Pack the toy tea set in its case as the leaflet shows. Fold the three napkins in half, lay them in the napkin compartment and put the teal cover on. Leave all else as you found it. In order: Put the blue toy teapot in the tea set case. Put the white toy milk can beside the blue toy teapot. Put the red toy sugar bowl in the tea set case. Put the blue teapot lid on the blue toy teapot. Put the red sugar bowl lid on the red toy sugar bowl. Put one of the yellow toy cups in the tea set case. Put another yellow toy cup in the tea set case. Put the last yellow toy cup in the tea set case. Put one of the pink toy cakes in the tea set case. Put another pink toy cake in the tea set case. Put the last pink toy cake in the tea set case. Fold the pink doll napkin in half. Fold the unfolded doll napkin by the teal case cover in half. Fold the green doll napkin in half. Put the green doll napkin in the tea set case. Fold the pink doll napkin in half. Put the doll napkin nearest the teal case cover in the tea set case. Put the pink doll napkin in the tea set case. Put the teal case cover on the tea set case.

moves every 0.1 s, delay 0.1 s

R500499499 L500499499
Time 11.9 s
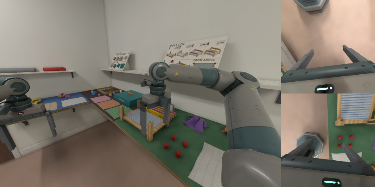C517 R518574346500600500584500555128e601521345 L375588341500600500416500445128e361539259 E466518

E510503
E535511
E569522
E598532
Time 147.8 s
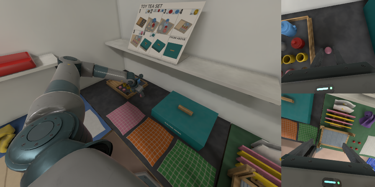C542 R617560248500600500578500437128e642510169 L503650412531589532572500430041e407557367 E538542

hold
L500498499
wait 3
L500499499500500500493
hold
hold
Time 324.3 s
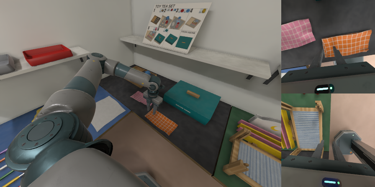C542 R626601237498600503422500437036e645548153 L521648361502600500571498430043e439557377 E538542

hold
hold
hold
hold
hold
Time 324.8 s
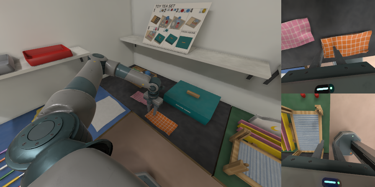C542 R627601235498600502422500438036e645548151 L521649360503600500572498430043e440557377 E538542

R498499501 L498500500
hold
hold
L499499500
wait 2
L499501500
L499503500
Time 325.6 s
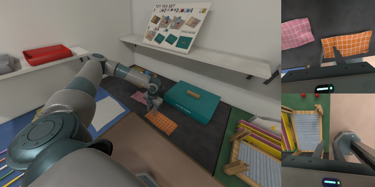C542 R627601235498600502422500438036e645548152 L521649360503600500572498430043e439558377 E538542

L498506500
L498507500500500500497
L498508500
L498508501
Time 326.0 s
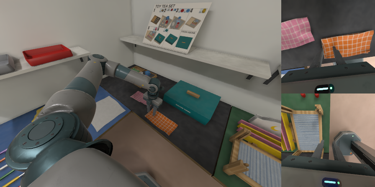C542 R627601235498600502422500438036e645548152 L521651360503600500572498430040e439559377 E538542

L498507501
L499505500
L499502500
hold
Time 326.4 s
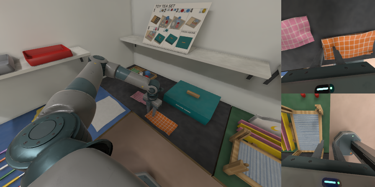C542 R627601235498600502422500438036e645548152 L521653361503600500572498430040e439560377 E538542

hold
L500501499500500500496
L500501498500500500491
L501501498
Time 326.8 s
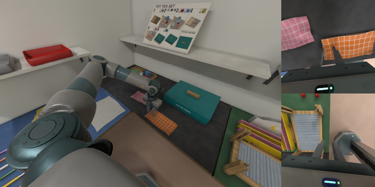C542 R627601235498600502422500438036e645548152 L521653361502600500572498430031e440560377 E538542

L501501497500500500497
L502501497
L502501496500500499496
L502501496
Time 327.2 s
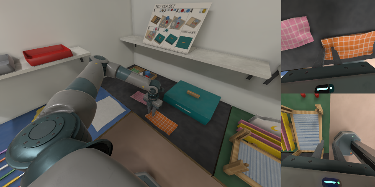C542 R627601235498600502422500438036e645548152 L521653360502600500572499430024e441560377 E538542

L501501496500500499495
L501501497
L501501497499500500496
L502501497
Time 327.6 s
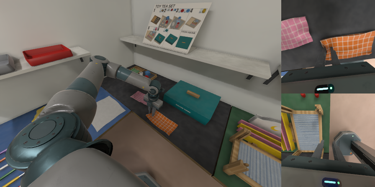C542 R627601235498600502422500438036e645548152 L522653360503600500572498430015e441560377 E538542

L501501497500500500496
L502501497
L501501497500500500497
L502501496
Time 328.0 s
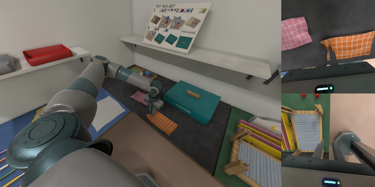C542 R627601235498600502422500438036e645548152 L523653359502600501572499430008e442560377 E538542

L501501496499500500497
L501501496
L501501497
L502501496
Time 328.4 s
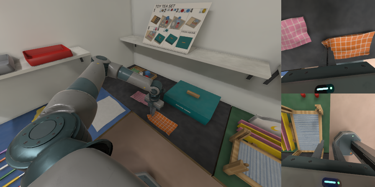C542 R627601235498600502422500438036e645548152 L523653359502600500572499430003e443560378 E538542

hold
L501501497500500499500
hold
hold
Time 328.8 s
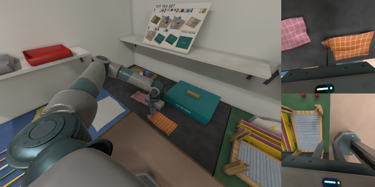C542 R627601235498600502422500438036e645548152 L523653358502600500572499430003e443561378 E538542

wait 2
L500500498
L500499498
L500497498
L500493498
L501487498
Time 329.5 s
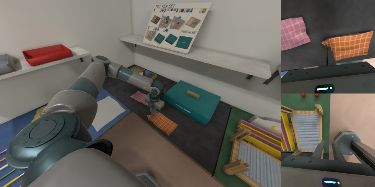C542 R627601235498600502422500438036e645548152 L524653358502600500572498430003e443561377 E538542

L501482498501500500500
L502480498
L502479498501500500500e503487501
L502478497501500500500
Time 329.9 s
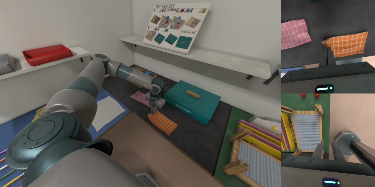C542 R627601235498600502422500438036e645548152 L524647357502600501572499430003e443558378 E538542

L502479498
L501482498
L501486498
L500492499501500500500
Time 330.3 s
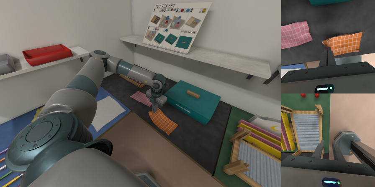C542 R627601235498600502422500438036e645548152 L525640356502600502572500430003e444553378 E538542

L500496499
hold
hold
hold
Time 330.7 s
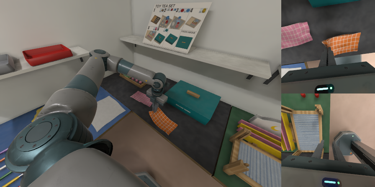C542 R627601235498600502422500438036e645548152 L526638356502600503572500430003e444552378 E538542

L500495499
L502489497
L505481495
L507476494501500499500
L509473494
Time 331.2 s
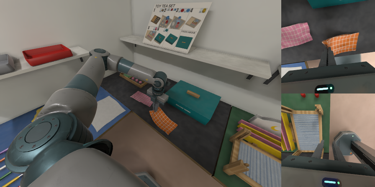C542 R627601235498600502422500438036e645548152 L526635355502600503572500430003e445551378 E538542

L509472493501500499500e510484500
L509472493501500499500e509482500
L509471493
L507470494501500499500
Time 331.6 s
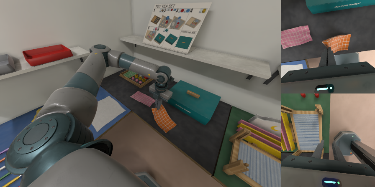C542 R627601235498600502422500438036e645548152 L530626353504600504572500430003e448546378 E538542

L506469495501500498500
L505468496502499498500
L505467497502499498500
L504466498503499498500
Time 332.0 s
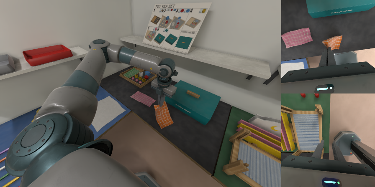C542 R627601235498600502422500438036e645548152 L533615351506600506572500431003e450540377 E538542

L503466499503500497500
L500468503503499498500e495482497
L495471509502497498500e491484496
L489475516502495498500e484488496
